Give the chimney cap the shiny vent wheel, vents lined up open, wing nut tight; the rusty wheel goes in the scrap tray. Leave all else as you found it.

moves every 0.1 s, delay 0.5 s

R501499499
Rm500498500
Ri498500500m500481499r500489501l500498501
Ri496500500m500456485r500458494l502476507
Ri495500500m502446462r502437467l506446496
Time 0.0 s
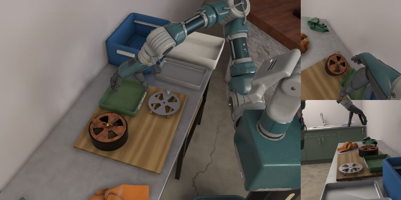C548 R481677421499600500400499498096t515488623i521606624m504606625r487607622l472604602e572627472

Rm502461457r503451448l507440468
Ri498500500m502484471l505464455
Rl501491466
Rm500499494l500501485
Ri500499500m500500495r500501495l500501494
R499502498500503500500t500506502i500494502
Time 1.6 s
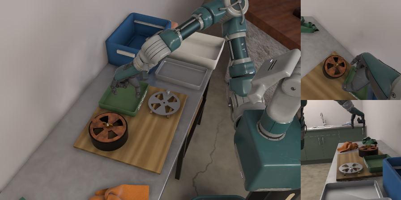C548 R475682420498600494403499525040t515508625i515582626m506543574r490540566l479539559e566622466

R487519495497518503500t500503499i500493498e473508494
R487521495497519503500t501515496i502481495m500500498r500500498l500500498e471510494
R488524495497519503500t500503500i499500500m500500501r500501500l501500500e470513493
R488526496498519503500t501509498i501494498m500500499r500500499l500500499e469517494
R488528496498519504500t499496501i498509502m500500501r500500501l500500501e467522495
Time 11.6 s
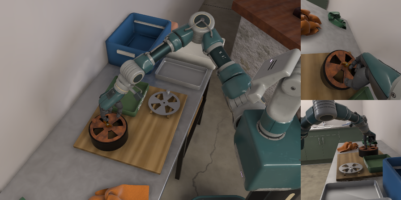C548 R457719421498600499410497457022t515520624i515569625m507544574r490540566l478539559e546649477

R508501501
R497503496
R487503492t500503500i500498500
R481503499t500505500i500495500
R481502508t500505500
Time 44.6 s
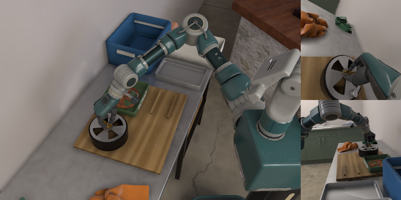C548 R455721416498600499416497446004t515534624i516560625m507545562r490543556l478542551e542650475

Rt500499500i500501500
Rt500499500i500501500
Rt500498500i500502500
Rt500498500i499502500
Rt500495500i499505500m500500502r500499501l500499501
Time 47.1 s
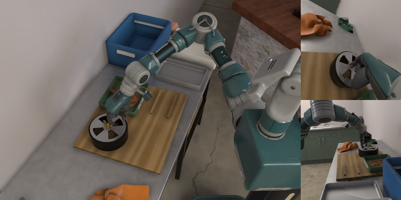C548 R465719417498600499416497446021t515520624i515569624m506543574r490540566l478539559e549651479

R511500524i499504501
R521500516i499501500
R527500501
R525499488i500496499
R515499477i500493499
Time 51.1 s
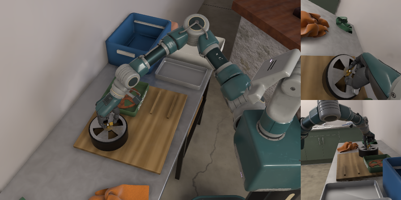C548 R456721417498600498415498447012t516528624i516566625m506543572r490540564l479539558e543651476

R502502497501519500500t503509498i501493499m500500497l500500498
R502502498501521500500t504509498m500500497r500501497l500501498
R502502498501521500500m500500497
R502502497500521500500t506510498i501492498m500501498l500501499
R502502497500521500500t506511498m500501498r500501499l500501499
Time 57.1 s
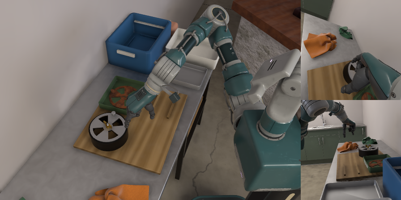C548 R489697401498600499409498458059t515496624i515597626m506544574r490540566l479539560e559644480

hold
hold
hold
hold
hold
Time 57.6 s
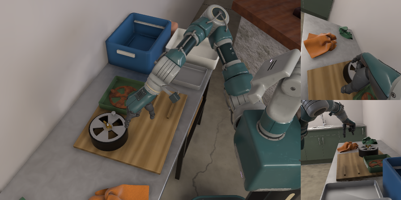C548 R489697401498600499409498458059t515496624i515597626m506544574r490540566l479539560e559644480

done
